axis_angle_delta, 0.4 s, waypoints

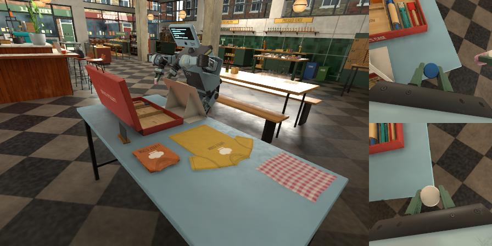R 450 -175 153, 47 4 -88, 7 -100 -1, 41. L 469 36 187, 50 -29 -81, -50 -87 0, 31. Base. Camera 1547 1548 588, -60 -68 -41, -76 65 4

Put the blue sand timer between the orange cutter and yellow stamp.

right position: 0.0 0.0 0.0; gripper: 3.5
left position: 0.0 0.0 0.0; gripper: 2.6
base: 0.0 -1.9 0.0
